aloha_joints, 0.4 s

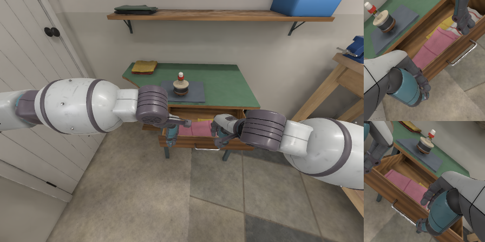R joints 89 58 -66 140 34 -83 67, 593 -138 787, 8 1 -100, 98 15 8, 36, tips 21 29 153, 30 86 155, 6 86 155. L joints 115 45 -90 131 57 -84 76, 577 59 774, -24 5 -97, -95 18 24, 0, tips 20 -51 152, 30 -64 155, 6 -63 154. Torso joints 287. Base. Head 2 46. Camera 256 3 1238, 69 2 -72, 3 -100 0
[2.012, 0.792, -1.565, 2.283, 1.000, -1.464, 1.321, 0.00, 0.020, -0.051, 0.152, 0.030, -0.064, 0.155, 0.006, -0.063, 0.154, 1.556, 1.007, -1.145, 2.452, 0.585, -1.450, 1.177, 0.30, 0.021, 0.029, 0.153, 0.030, 0.086, 0.155, 0.006, 0.086, 0.155, 0.287, 0.000, 0.000, 0.000, 0.035, 0.802]

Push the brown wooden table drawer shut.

[2.011, 0.817, -1.560, 2.292, 1.004, -1.457, 1.305, 0.01, 0.021, -0.047, 0.153, 0.030, -0.069, 0.155, 0.006, -0.069, 0.154, 1.496, 0.968, -1.176, 2.466, 0.339, -1.479, 1.267, 0.28, 0.021, 0.032, 0.153, 0.030, 0.085, 0.155, 0.006, 0.084, 0.155, 0.287, 0.000, 0.000, 0.000, 0.034, 0.802]
